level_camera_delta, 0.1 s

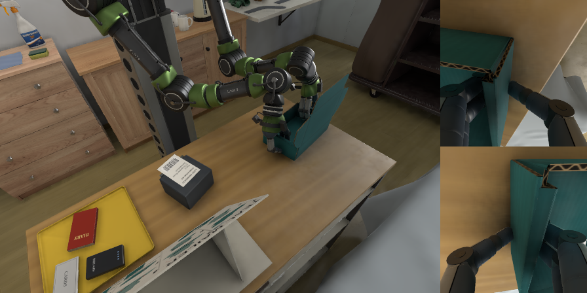R 164 585 537, 30 95 -5, 64 -16 75, 3, tips 0 -7 142, 12 14 144, -12 12 147. L 312 588 708, 10 95 -28, 72 12 68, 2, tips 0 -1 140, 12 -20 146, -12 -21 146. Base. Camera 1430, -6 72 69, 100 8 0

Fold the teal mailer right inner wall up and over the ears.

R478501479501499499497t500524485i500483492m500476488 L475501480500498499498t500478484i500521492m500523491 B500500500
